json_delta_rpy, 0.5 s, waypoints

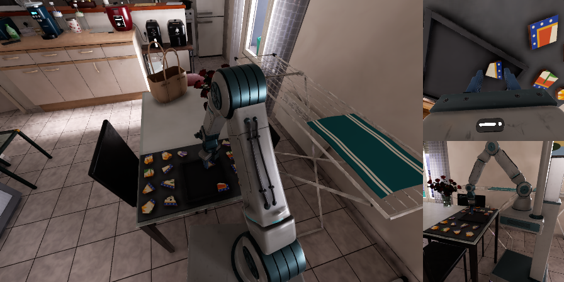R 483 135 796, 0 0 -100, 73 -68 0, 48. Base. Camera 3 147 1490, 68 -3 -74, -4 -100 0

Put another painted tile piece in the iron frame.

{"arm": {"position": {"x": -0.3, "y": 0.3, "z": -3.7}, "grip": 0.31}, "base": {"forward": 0.1, "left": 0.0, "turn_left": 0.0}}
